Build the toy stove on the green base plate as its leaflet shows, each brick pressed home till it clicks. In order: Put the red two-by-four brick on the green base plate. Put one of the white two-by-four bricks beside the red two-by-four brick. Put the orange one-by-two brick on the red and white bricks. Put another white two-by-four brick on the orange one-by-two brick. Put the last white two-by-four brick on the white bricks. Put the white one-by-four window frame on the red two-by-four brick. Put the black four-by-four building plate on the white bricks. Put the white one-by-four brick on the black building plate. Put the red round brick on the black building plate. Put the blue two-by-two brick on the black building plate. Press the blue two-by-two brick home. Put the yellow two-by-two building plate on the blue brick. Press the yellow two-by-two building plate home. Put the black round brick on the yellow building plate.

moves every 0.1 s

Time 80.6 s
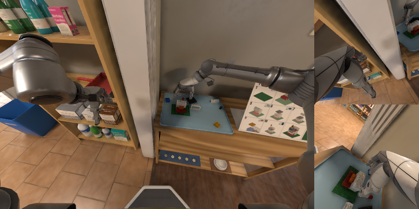C545 R540613376501600499401501515070t510497635i520607636m505559613r490544571e620548309 L442584323500600500499500400104t509510633i525388635m506387635r489387631e357550288

Ri495508498m501478459
Ri497503499
Rm500498491
Rt500499500
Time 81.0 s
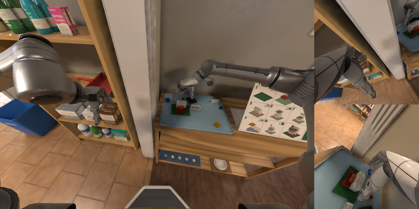C545 R540613376501600499401501515073t509491633i516612634m506547582r490544571e620548309 L442584323500600500499500400104t509510633i525388635m506387635r489387631e357550288

R502499499t501503500i500499500
R507497499t501507500i500495501
R514495499t502510501i500492501
R523496498500501500500t502509501i500490501
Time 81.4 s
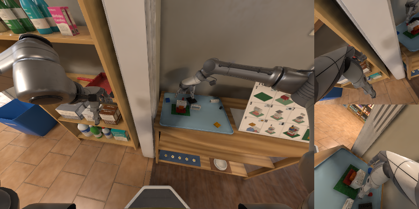C545 R543613376501600500401501515064t510497634i516607635m506547581r490544571e622547308 L442584323500600500499500400104t509510633i525388635m506387635r489387631e357550288

R532500497500502500500i500494500
R540505497500502500500t501503499i500495500e515500485
R544510498500502500500t500500499i500496500e515502484
R538513499500502500500t500499500i500499500e512506486
